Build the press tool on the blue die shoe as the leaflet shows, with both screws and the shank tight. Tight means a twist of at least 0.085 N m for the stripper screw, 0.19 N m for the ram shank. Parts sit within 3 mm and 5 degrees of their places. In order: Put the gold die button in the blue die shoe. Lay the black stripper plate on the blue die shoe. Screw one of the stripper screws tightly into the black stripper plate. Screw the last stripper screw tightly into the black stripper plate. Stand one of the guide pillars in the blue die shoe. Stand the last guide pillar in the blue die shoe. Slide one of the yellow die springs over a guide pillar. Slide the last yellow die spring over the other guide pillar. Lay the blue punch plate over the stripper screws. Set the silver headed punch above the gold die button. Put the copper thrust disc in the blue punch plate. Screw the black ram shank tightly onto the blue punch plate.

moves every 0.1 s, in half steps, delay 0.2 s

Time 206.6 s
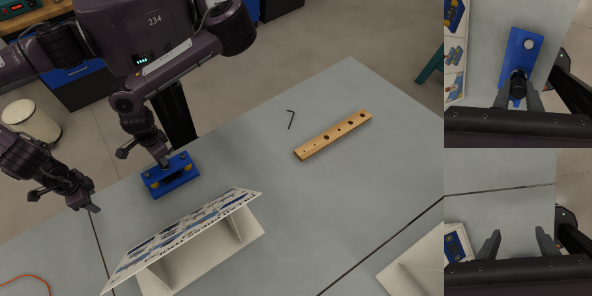C558 R381686317500600500449500586060e321595353 L435678349500600500434500575025e498580375

hold
L501500504
hold
hold
L501500504500542500500
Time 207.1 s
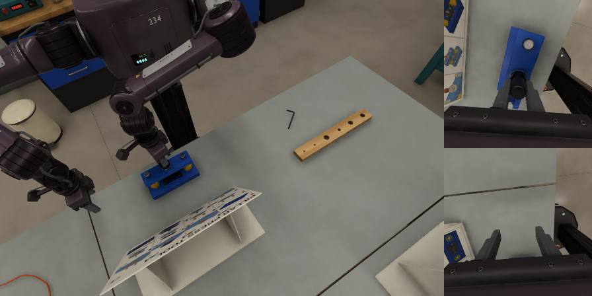C558 R381686317500600500449500586060e321595353 L435679349500600500434500575025e498581375

L501500504500586500500e484474504
L501500504500600500500
L501500502500602500500
L501500502500602500500e475468507
